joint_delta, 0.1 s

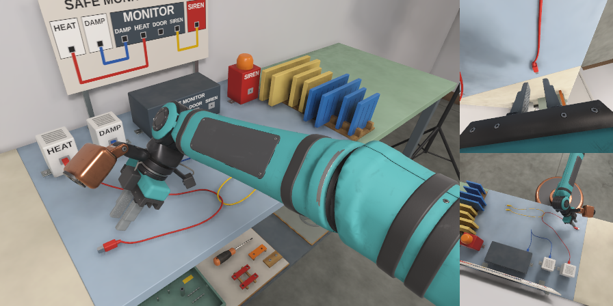R joints 18 -10 119 42 72 -99, 570 -15 74, 25 59 -77, -92 39 0, 27. Camera 166 212 579, 43 -66 -62, -82 -57 4

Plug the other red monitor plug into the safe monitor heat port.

R520510539595496426500
